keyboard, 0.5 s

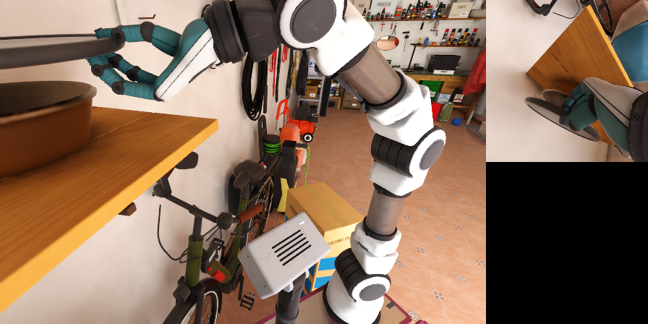R -168 13 321, -95 -32 1, -32 95 4, 4, tips 17 37 124, 24 55 125, 4 56 124, -12 55 122. Camera 1666, 0 48 88, 100 1 0

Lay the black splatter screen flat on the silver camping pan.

> a9 f18 s2 k1 j1 x4 thumb -1 0 0 index 0 -2 -1
